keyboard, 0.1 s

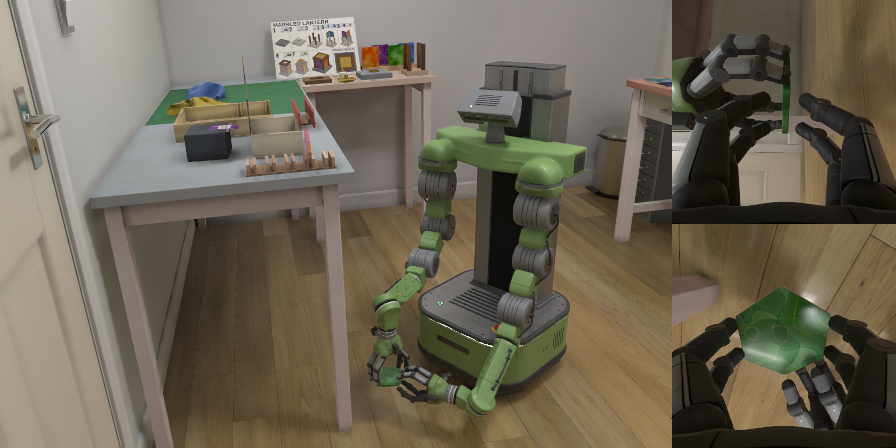R 106 1193 1602, 0 100 0, 85 0 52, 92, tips 18 -55 147, 18 54 146, -18 53 147, -18 -54 146. L 150 1202 1573, -87 0 49, 0 100 0, 28, tips 18 22 147, 18 -22 147, -18 -22 147, -18 22 147. Base. Camera 1357, -2 38 93, 100 6 0

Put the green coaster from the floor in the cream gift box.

R> x15 L> a2 w1
